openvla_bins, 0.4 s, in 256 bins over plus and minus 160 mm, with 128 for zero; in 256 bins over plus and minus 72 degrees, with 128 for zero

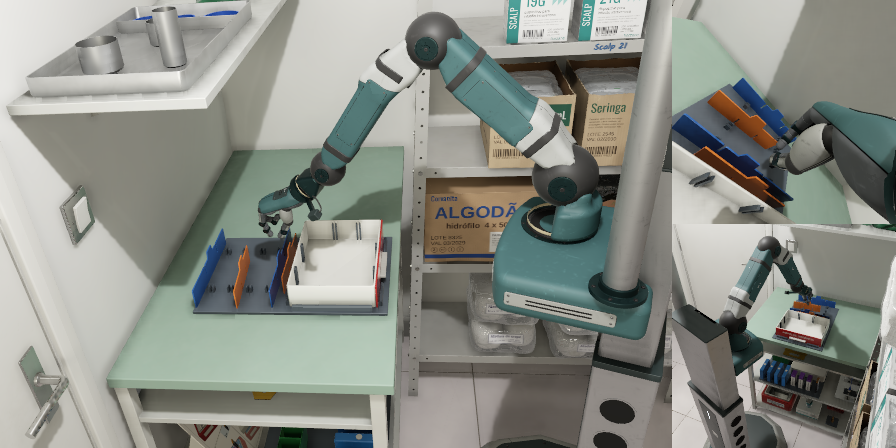R -142 20 1479, -6 71 70, -98 -17 10, 2, tips 15 34 125, 16 59 125, 6 43 74. Base. Camera 920, -8 -85 -53

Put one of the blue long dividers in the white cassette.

129 138 134 128 128 128 5 128 128 128 128 128 128 128 128 128 128 128 128
